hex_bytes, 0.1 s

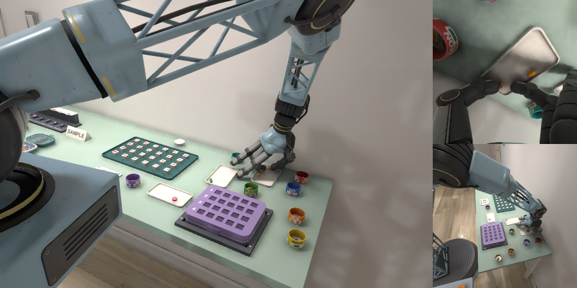R 219 541 919, -9 98 20, -97 -3 -26, 19, tips 0 -22 158, 30 122 160, 0 20 160, -30 123 159. Camera 552, 3 44 90, 100 -6 0

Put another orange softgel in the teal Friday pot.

7FE80E8017F480F7FCDF8800800800800800800800800800800800800
